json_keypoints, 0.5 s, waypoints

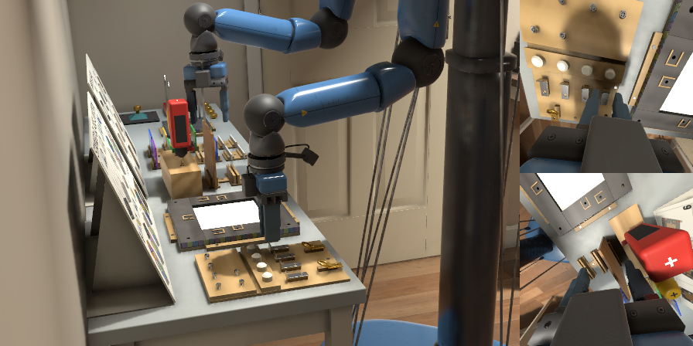R 484 -101 177, -2 3 -100, 98 -20 -3, 64. L 398 301 51, 0 0 -100, 13 -99 0, 26. Base. Camera 525 1508 585, -9 -94 -33, -99 11 -5
{"right": {"points": [487.2, -104.4, 296.4, 443.3, -92.1, 177.7, 525.5, -109.2, 175.3]}, "left": {"points": [398.0, 301.2, 171.2, 400.8, 277.9, 51.3, 394.9, 323.3, 51.1]}, "base": [0.0, 0.0, 0.000]}

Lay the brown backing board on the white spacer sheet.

{"right": {"points": [491.3, -146.7, 290.6, 449.4, -151.6, 170.6, 532.8, -141.4, 170.5]}, "left": {"points": [398.1, 300.5, 171.2, 400.6, 277.7, 51.2, 395.2, 323.2, 51.2]}, "base": [0.0, -0.2, 0.000]}
